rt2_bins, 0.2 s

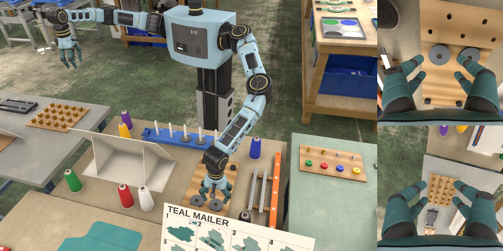R 435 -480 410, 0 0 -100, 86 51 0, 49, tips 19 -33 131, 19 33 131, -19 33 131, -19 -33 131. L 535 383 73, 0 -1 -100, 38 -93 1, 60, tips 19 38 131, 19 -38 131, -19 -38 131, -19 38 131. Base. Camera 1078 705 968, -61 -47 -64, -57 82 -7

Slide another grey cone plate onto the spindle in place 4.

0 128 128 128 128 128 128 142 128 128 128 128 128 128 128 128 128 128 128 128 128 130 121 128 128 129 117 128 128 128 128 128 128 128 128 128 128 128 128 128 128 128
